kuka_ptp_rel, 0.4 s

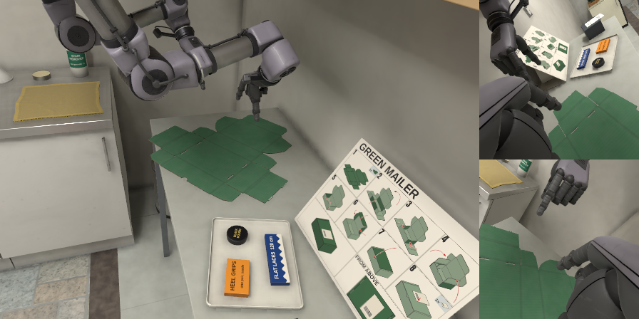R joints 21 -4 82 38 -92 -74, 514 -113 255, 2 10 -99, 17 98 10, 72, tips 15 -12 123, 26 105 125, 5 44 75, -11 40 66, -27 38 60. L joints 10 -5 97 37 -96 -72, 450 114 255, 2 -10 -99, -17 98 -11, 72, tips 15 12 123, 26 -105 125, 5 -43 75, -11 -40 66, -27 -38 60. Torso joints 790. Base. Camera -20 -855 722, 46 66 -59, 85 -53 7

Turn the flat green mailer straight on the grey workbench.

R: PTP_REL {A1 0.01, A2 0.00, A3 0.29, A4 0.01, A5 -0.23, A6 0.18}
R: GRIP(71.7)
L: PTP_REL {A1 0.01, A2 -0.01, A3 0.27, A4 0.00, A5 -0.22, A6 0.17}
SET_torso({t1 -35.8})
